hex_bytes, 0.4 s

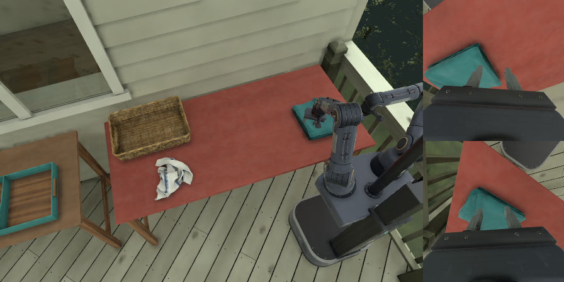R 730 1401 969, -5 98 17, -63 10 -77, 49. L 474 1400 971, -10 97 20, -96 -14 22, 50. Base. Camera 2403, -6 85 52, 100 7 0

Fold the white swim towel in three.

7968A174B7C48C6AA68D77968BC7728638F95778BF800800800
